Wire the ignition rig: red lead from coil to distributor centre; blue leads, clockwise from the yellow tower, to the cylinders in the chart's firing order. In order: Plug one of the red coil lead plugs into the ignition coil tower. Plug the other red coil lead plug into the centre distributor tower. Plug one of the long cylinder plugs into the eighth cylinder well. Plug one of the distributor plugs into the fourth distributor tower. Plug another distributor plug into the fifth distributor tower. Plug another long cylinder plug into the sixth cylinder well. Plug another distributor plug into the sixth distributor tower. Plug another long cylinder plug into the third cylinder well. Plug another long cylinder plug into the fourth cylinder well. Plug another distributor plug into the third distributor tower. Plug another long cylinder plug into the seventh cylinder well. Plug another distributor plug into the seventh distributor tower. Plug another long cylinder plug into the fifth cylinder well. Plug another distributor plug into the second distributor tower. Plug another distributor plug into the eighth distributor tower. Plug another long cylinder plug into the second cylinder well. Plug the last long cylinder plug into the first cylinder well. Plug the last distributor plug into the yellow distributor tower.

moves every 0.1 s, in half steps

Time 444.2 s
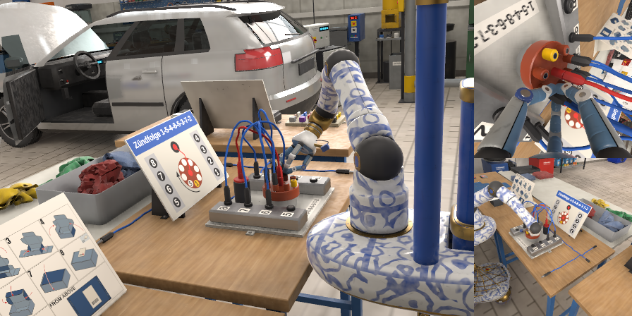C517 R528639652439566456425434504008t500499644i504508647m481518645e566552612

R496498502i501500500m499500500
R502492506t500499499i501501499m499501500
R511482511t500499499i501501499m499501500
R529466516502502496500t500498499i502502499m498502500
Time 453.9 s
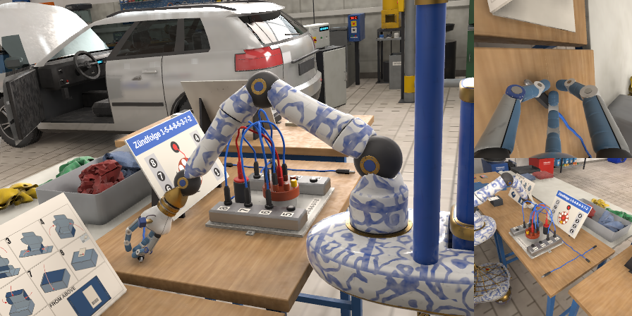C517 R410661578431573495456464582012t500486647i512507647m489507646e509558582

R545504476498484500500
R543506480498486500500m490496502
R537506482498490498500
R529506488498492498500
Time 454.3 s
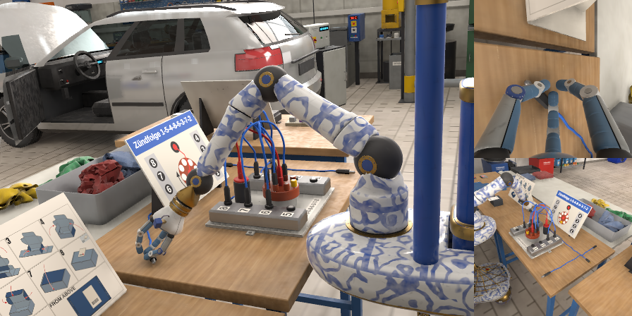C517 R419661573432573489449464578012t500486647i512507647m488508647e514555587

R519506491
R510506497
Rm490495502
hold
hold
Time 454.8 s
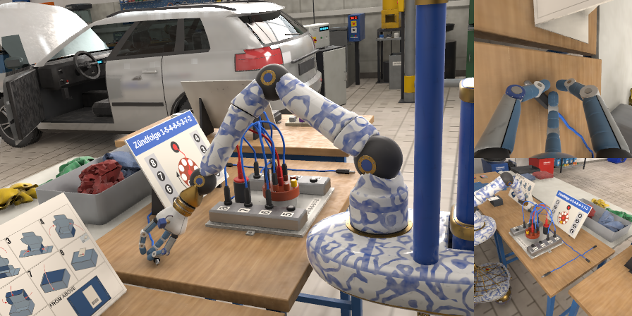C517 R420661572432573488448464577013t500486647i512507647m488508647e516555588

R500490502496502498500t500496500i503501500m487497501
R500480504492506494500t500491500i508504500m481500501
R497474514483520479500t500486500i513507500m478506499
R495470522474536467500m491509499
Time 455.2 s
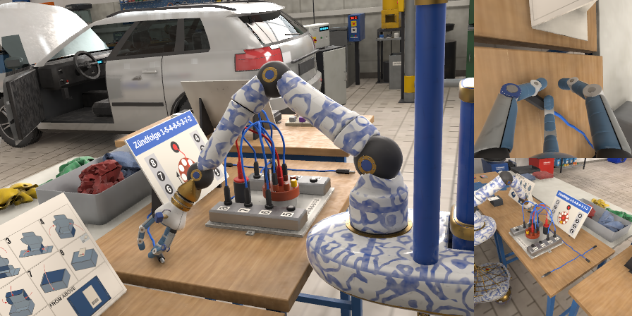C517 R421657574437577488451473583032t500478647i518510646m472506647e516552586

R493476520470546458500m501508499
R495482518474552457500m507505500
R495488512480556459500m506502500
R498494508486560461500
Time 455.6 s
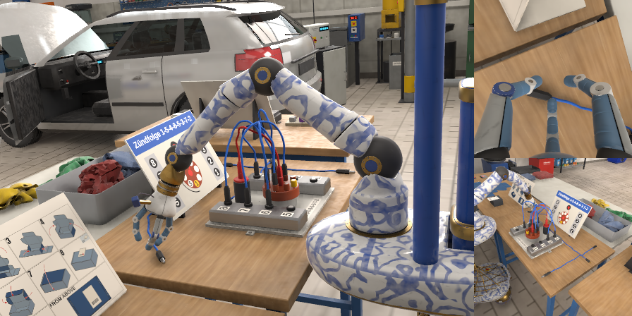C517 R420654578459591490482502598043t500471647i525514647m473515647e510548572

R500498506492564464500m502500500
R500502504496568466500
R504502504498568472500e467526448
R508504506497570476500
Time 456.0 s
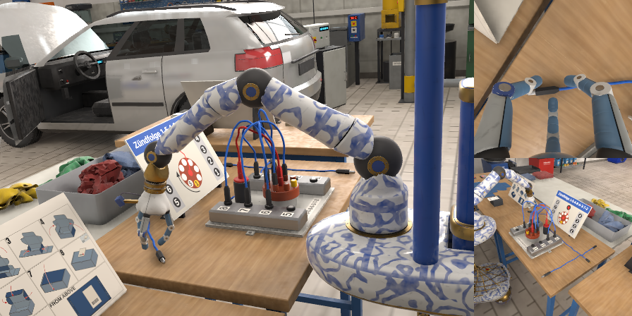C517 R421654579480598499532507594042t500471647i525515647m475515647e502553559

R514504509497570478500
R514504505497570478500
R514504501497572480500
R512504499499570482500
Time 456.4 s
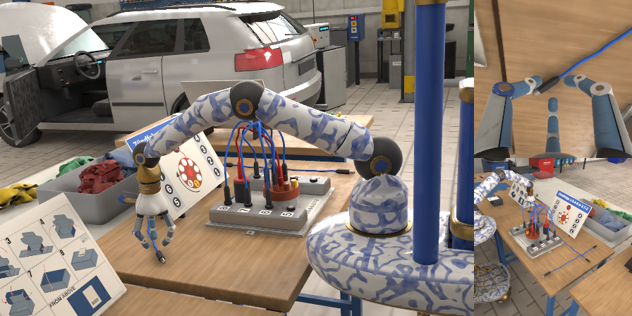C517 R425655580496600503577501564042t500471647i525515647m475515647e497559553

R510504495501564484500
R509506490501554488500
R506512494500538492500
R504514496500522494500
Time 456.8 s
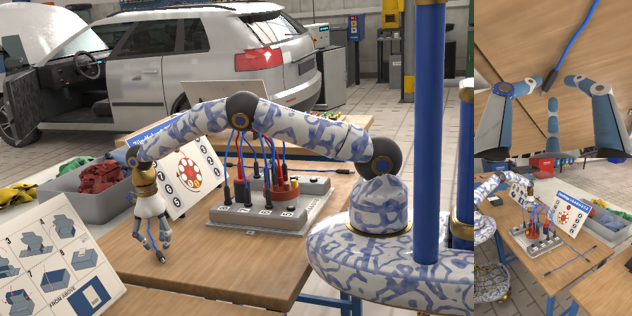C517 R427657579506600502596493528042t500471647i525515647m475515647e494565550

R502510498
R500502498500502500500
hold
hold
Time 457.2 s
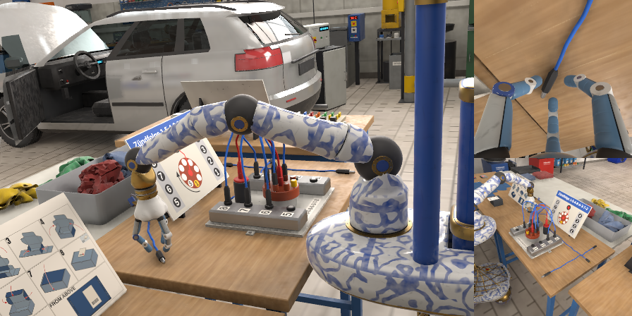C517 R427658578508600502597492524042t500471647i525515647m475515647e493566550

Rt500493500i491495500m509495500
Ri493496502m507496502
Ri493496501m507496501
Ri491495499m509495499
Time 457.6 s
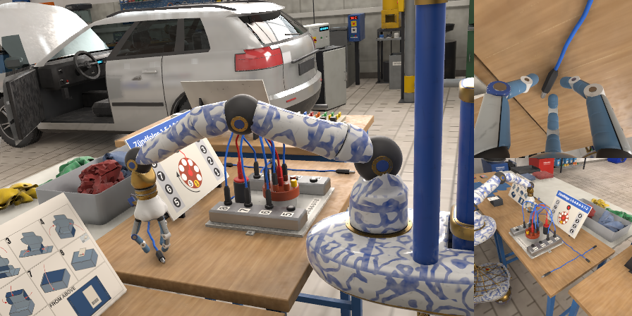C517 R427658578508600502597492524037t500465647i519511648m481511648e493566550

hold
hold
hold
hold
hold
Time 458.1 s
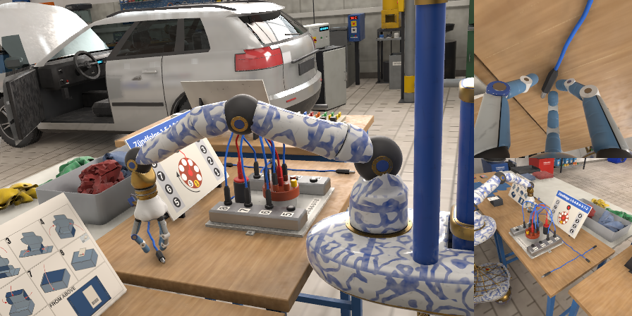C517 R427658578508600502597492524026t500465647i512507646m488507646e493566550

R502500502500498500500
R508502504500492500500
R510502505500490500500
R510502505500490500500
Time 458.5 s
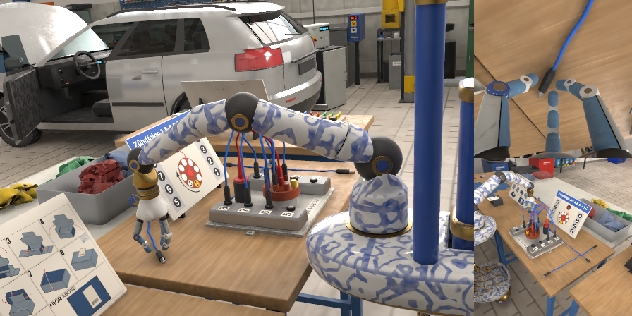C517 R429658579507600502595492529026t500465647i512507646m488507646e494565550

R510502505500488500500
R510506503
R504508500
R502510500
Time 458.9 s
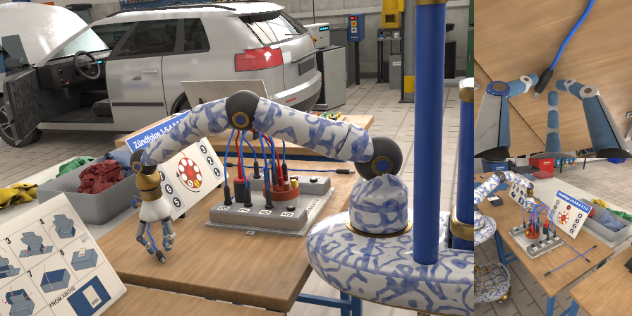C517 R430660580507600503594492534026t500465647i512507646m488507646e494564551

R500510500
R502512500
R502512500500498500500
R502510500
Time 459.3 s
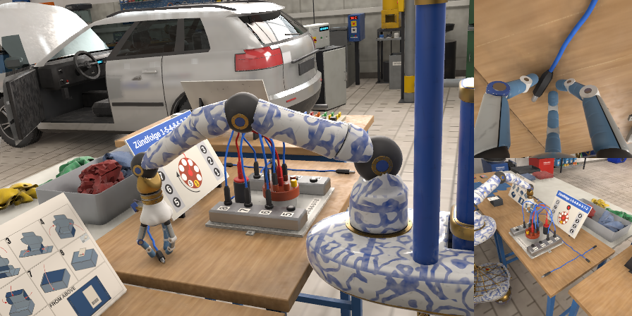C517 R430663580508600503594492534026t500465647i512507646m488507646e494565551

R500510500500500500500
R500510500
R500510500
R502512500
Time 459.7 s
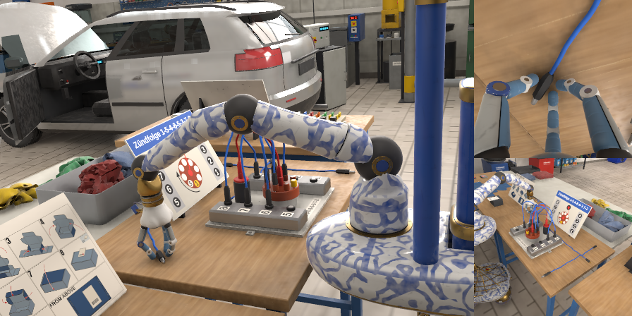C517 R430664580507600503594493534025t500465647i512507646m488507646e493566551

R500500500t500499500
R502498500t500498500
Rt500498500
Rt500499500
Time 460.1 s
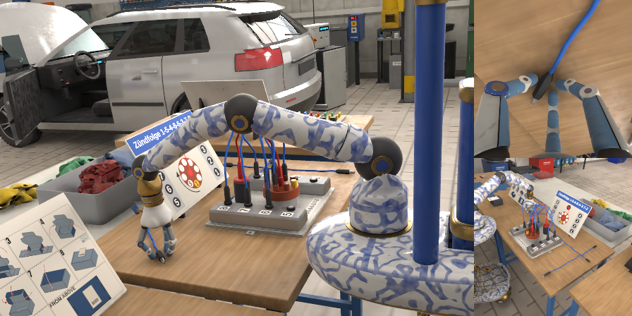C517 R430664580507600503594492534027t500464646i512507646m488507646e494566551

hold
Rt500501500
R500500502t500502500
R500508502
R502514500
R504514500
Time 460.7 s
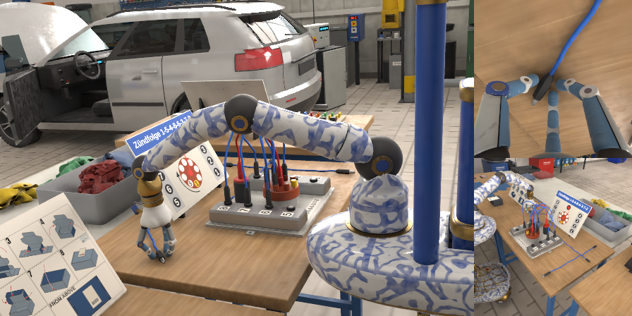C517 R430664580507600503594493534025t500466646i512507646m488507646e493566551

Rt500499501
Rt500498502
Rt500497502
Rt500501501i498499500m502499500
Rt500504500i496498500m504498500
